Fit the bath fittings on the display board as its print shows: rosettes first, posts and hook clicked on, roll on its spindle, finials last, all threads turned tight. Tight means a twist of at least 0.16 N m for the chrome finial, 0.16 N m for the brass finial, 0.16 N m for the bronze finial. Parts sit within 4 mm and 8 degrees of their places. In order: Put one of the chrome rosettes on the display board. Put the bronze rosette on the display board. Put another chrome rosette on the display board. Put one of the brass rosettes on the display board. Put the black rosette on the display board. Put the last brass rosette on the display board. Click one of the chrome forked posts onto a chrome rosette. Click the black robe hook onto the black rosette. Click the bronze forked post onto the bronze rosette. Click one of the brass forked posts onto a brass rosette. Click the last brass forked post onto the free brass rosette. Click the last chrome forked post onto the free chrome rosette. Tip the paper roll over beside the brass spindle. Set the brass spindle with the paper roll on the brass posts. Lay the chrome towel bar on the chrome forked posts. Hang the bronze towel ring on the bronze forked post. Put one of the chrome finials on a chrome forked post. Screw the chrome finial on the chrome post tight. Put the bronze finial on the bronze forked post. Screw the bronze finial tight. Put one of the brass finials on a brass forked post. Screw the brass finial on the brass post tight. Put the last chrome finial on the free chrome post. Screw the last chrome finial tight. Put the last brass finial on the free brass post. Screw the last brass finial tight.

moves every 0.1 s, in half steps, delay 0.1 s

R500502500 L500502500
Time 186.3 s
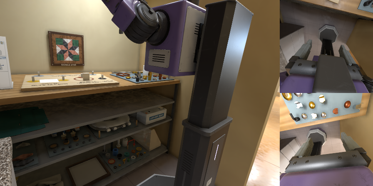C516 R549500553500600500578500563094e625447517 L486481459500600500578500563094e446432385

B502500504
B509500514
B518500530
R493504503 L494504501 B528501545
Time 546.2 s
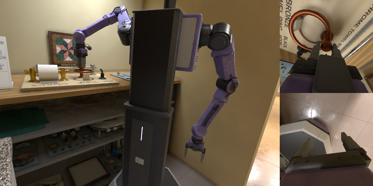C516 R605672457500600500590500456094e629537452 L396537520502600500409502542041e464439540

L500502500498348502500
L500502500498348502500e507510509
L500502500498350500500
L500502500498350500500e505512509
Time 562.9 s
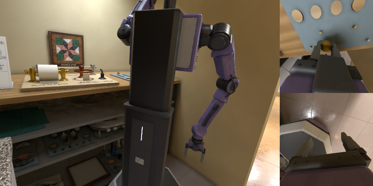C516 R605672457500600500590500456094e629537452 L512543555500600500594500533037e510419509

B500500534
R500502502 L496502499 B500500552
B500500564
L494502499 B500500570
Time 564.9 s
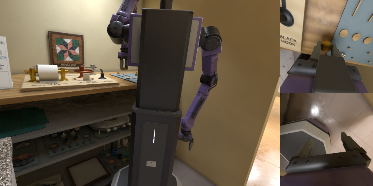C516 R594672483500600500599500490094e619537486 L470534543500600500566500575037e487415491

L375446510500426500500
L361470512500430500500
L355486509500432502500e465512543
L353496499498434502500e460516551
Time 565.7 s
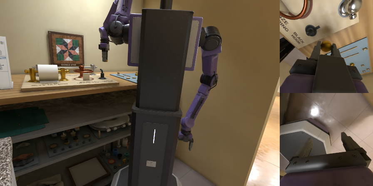C516 R594672483500600500599500490094e619537486 L428525542501600500494500600037e474416498

L377504415500430502500
L387504403500432502500
L397504392500432502500
L406504383498434502500
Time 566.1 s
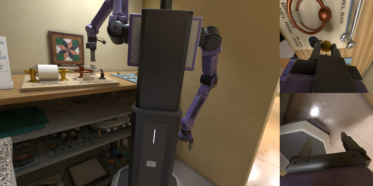C516 R594672483500600500599500490094e619537486 L409525529501600500457500590037e465416499

L413504378498436502500
L415504376498438502500
L417504375500438502500
L419508373500438502500
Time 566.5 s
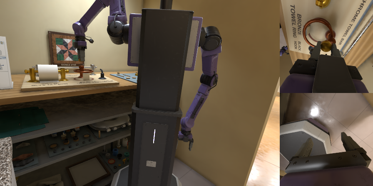C516 R594672483500600500599500490094e619537486 L397525513501600500431500573037e459416497

L421514375498438502500
L428526386498444502500
L437534404498454502500
L459540435
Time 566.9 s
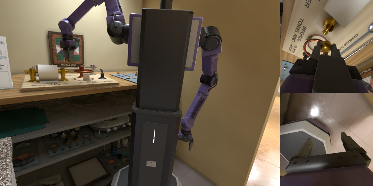C516 R594672483500600500599500490094e619537486 L384526493501600501411500546037e448418495

L477538462498486502500
L492532485
L499522496500498500500
hold
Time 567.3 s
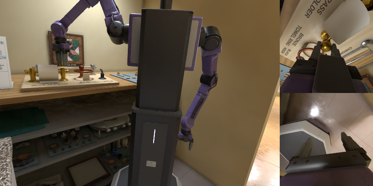C516 R594672483500600500599500490094e619537486 L379532485500600500406500534037e440421494

L500506500
hold
hold
hold
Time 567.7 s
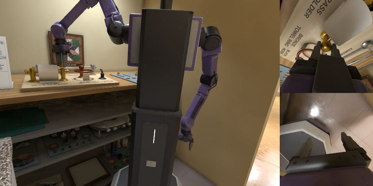C516 R594672483500600500599500490094e619537486 L379533485500600500406500534037e439421494

L500502500
L500504498
L498508498
L500512498
L500514500
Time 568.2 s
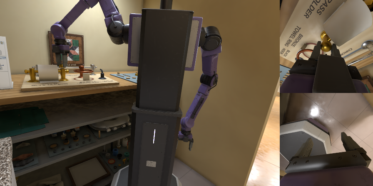C516 R594672483500600500599500490094e619537486 L379534485500600500406500534037e439421494

L500516500
L500516500500500502500
L500518500
L500518500e495508509
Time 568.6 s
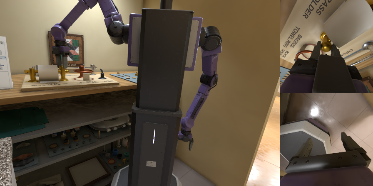C516 R594672483500600500599500490094e619537486 L379536485500600500406500534037e437422494

L500514498e495508509
L500514498e497506508
L500502500e503498496
hold
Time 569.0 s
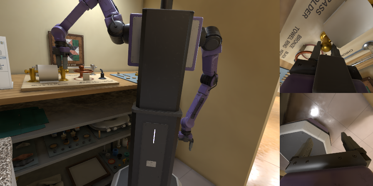C516 R594672483500600500599500490094e618537486 L379537485499600500406499534037e437423495

hold
hold
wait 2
L500504498
L500506498500508500500
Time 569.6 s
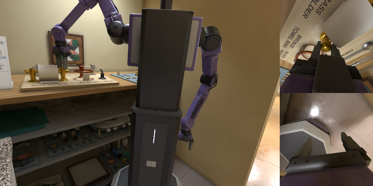C516 R594672483500600500599500490094e619537486 L379537485500600500406500534037e437422494

L500508498498546500500e496502499
L500508498498592500500e496500497
L500508498498628500500e498502502
L500508498498646500500e498502500
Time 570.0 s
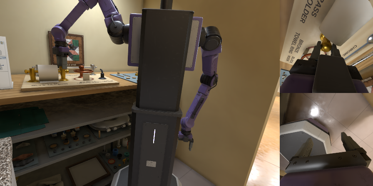C516 R594672483500600500599500490094e619537486 L379537485499600500425500566037e437422494

L500508498498652500500e498502502
L500506498498646500500e500502502
L500506498498608498500
L501504496498556498510
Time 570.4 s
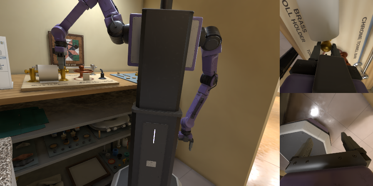C516 R594672483500600500599500490094e619537486 L379537485499600500492500600037e437422494

L501504496498480498503
L501504496500418500500e510518540
L500502500500374500500
L502500502500356500500
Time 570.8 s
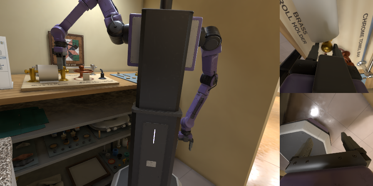C516 R594672483500600500599500490094e619537486 L379537484500600500466500594047e438424498

L500502502500350500500
L500502500500356500500
L500502500500394500500
L500502500500438500500
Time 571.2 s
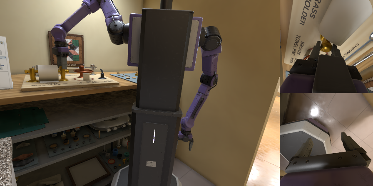C516 R594672483500600500599500490094e619537486 L379537485500600500413500550040e439427504

hold
hold
hold
hold
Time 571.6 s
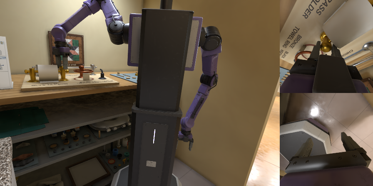C516 R594672483500600500599500490094e619537486 L379537485500600500406500534040e440428506

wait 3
L500504500500508500460
L500504500500546500500
L500504500500592500500e495486479
L500502500500628500500
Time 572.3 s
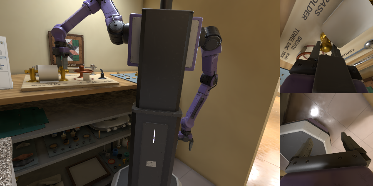C516 R594672483500600500599500490094e619537486 L379537485500600500410500544040e439428505

L500502498500646500500
L500502498500650500500
L502502498500646500500
L502502498500606500500
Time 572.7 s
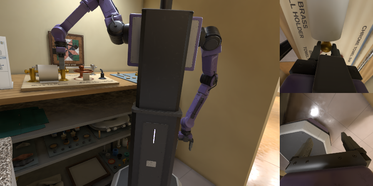C516 R594672483500600500599500490094e619537486 L379537485500600500477500597037e437424497

L502502498500554500503
L503502496500478500500e504506515
L503502496500416500500
L500502498500372500500
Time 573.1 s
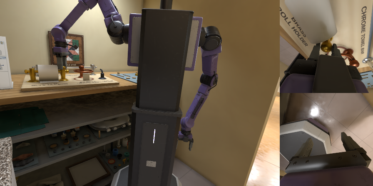C516 R594672483500600500599500490094e619537486 L379537485500600500485500599040e437423496

L498502500500354500500
L498502498500346500500
L498502498500352500500
L500502500500392500500
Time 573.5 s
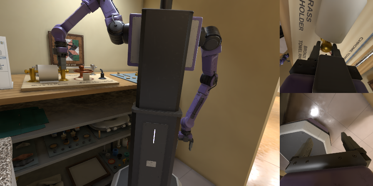C516 R594672483500600500599500490094e619537486 L379537485500600500425500566040e439426502

L500502500500446500460e507512519
L500502500500522500500
L500502500500584500500
L500502500500628500500
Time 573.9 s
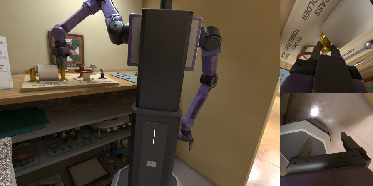C516 R594672483500600500599500490094e619537486 L379537485500600500414500551037e439428505

L500502500500646500500
L502500498500652500500e489474454
L502500498500646500500
L502500498500608500500
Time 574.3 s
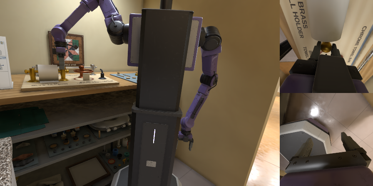C516 R594672483500600500599500490094e619537486 L378537485500600500467500594037e438425499

L502500498500554500510
L503500496500478500503
L502500498500416500500
L500502500500374500500
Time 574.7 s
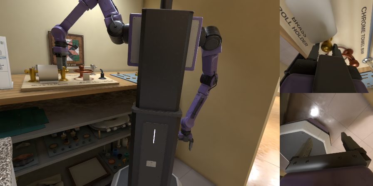C516 R594672483500600500599500490094e618537486 L379537485500600500492500600040e437423495

L500504500500354500500
L498504498500348500500e513530550
L500502498500354500500
L500502500500394500500
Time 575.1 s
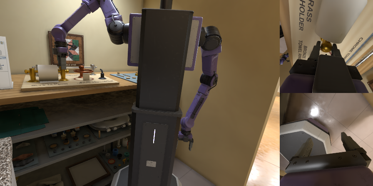C516 R594672483500600500599500490094e619537486 L379537484500600500418500558040e439428504

L500502500500446500460
L500502500500522500500
L500502498500584500500
L500502500500628500500e493478467
